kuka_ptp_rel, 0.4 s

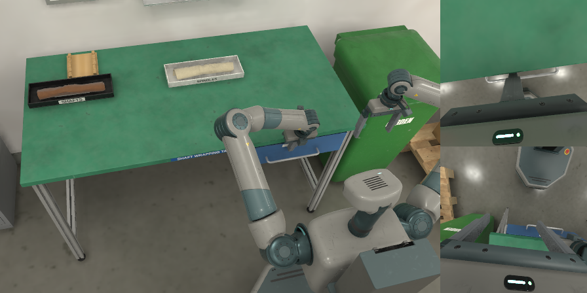R joints 135 50 -95 114 -51 104 -112, 435 -255 1010, 0 1 -100, 0 100 1, 127. L joints 120 14 -111 110 -80 69 91, 560 -4 806, 24 0 -97, 0 -100 0, 0. Torso joints 444. Base. Camera -380 605 2195, 58 -18 -80, -23 -97 5

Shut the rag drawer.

R: PTP_REL {A1 0.07, A2 0.02, A3 0.03, A4 0.09, A5 0.06, A6 0.00, A7 0.08}
R: GRIP(127.6)
L: PTP_REL {A1 1.40, A2 0.21, A3 0.39, A4 3.05, A5 -0.94, A6 -0.28, A7 3.19}
